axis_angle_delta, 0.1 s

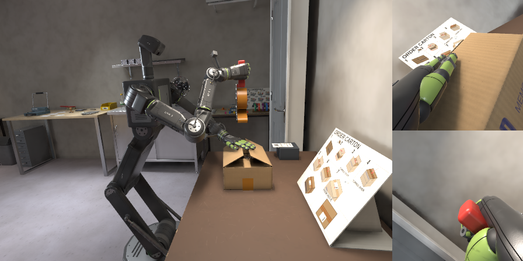R 546 52 544, 37 93 1, 92 -37 12, 61, tips 16 -36 106, 19 41 65, 5 39 65, -10 33 62, -19 28 80. L 497 -91 99, 36 -33 -87, -64 60 -48, 30, tips 53 -105 74, 29 -146 94, 4 -154 102, -18 -144 98, -39 -122 87. Base. Camera 521 -1235 528, -20 95 -23, 98 19 -7

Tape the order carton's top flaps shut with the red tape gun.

right position: 0.0 2.9 -1.0; rotation: -0.97 0.25 0.04 1.1; gripper: 6.4; index: 0.1 0.3 -0.5; middle: 0.0 0.4 -0.3; ring: -0.1 0.3 -0.5; little: 0.3 0.0 0.0
left position: -0.4 0.1 -2.6; rotation: 0.56 0.79 0.27 2.0; gripper: 2.9; thumb: 0.2 0.1 0.1; index: -0.2 0.1 0.1; middle: 0.0 0.0 0.0; ring: 0.0 0.0 0.0; little: -0.1 -0.1 -0.4
base: 0.0 0.0 0.0
